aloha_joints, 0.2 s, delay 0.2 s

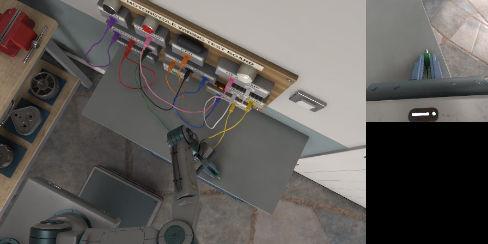R joints 66 74 60 106 -111 96 145, 468 -352 17, -19 -72 -67, -97 25 2, 11. Torso joints 615. Base. Camera 398 -256 1335, 14 7 -99, 45 -89 0
[1.148, 1.296, 1.046, 1.851, -1.935, 1.678, 2.525, 0.10, 0.615, 0.000, 0.000, 0.000]

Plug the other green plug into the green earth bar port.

[1.221, 1.164, 1.137, 1.961, -1.914, 1.646, 2.406, 0.00, 0.615, 0.000, 0.000, 0.000]
